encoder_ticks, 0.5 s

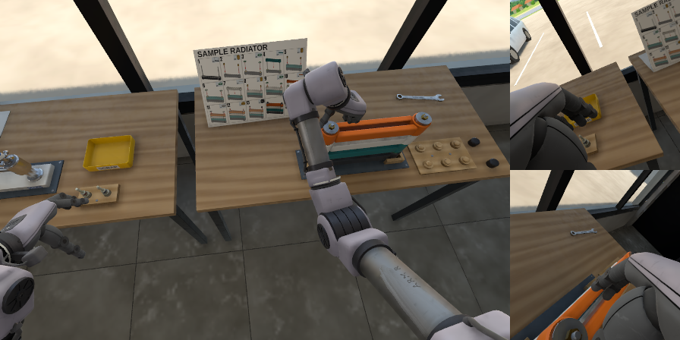R joints 37 1 76 -37 -104 70, 581 -384 282, 0 0 -100, 12 -99 0, 95, tips 15 -10 124, 25 100 126, 5 99 125, -11 41 66, -27 38 59. L joints 6 36 136 38 -93 33, 450 311 336, 0 -20 -98, -100 0 0, 96, tips 15 12 123, 26 -105 124, 5 -106 125, -16 -106 122, -40 -102 103. Torso joints 602. Base. Head -17 64. Camera 219 -18 874, 42 -13 -90, -30 -96 0
2472,2063,2910,1628,865,2847,95,15,-10,124,25,100,126,5,99,125,-11,41,66,-27,38,59,2113,2458,3591,2484,989,2420,96,15,12,123,26,-105,124,5,-106,125,-16,-106,122,-40,-102,103,602,0,0,2048,1852,2778

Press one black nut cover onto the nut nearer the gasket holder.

2426,2167,3041,1744,853,2721,61,15,6,125,24,81,126,5,78,126,-12,41,65,-27,38,59,2113,2459,3591,2485,990,2421,96,15,12,123,26,-105,124,5,-106,125,-16,-106,122,-40,-102,103,602,0,0,2048,1853,2778
